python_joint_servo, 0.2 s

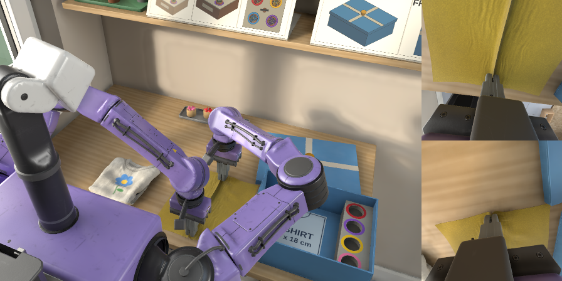R joints 108 34 67 92 -48 -92 82, 535 -140 15, 0 0 -100, -2 -100 0, 2. L joints 131 -13 64 99 -30 -65 106, 311 -135 15, 0 0 -100, -2 -100 0, 2. Torso joints 567. Base. Camera -247 -410 841, 71 28 -64, 38 -93 1
right.servo_j([1.887, 0.594, 1.168, 1.607, -0.831, -1.610, 1.430])
right.gripper.move(0.002)
left.servo_j([2.293, -0.233, 1.124, 1.733, -0.521, -1.142, 1.849])
left.gripper.move(0.002)
torso.move(0.567)
base.move(0.000, 0.000, 0.000)

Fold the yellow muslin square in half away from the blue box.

right.servo_j([1.906, 0.598, 1.186, 1.604, -0.800, -1.650, 1.442])
right.gripper.move(0.003)
left.servo_j([2.315, -0.212, 1.146, 1.733, -0.490, -1.179, 1.848])
left.gripper.move(0.003)
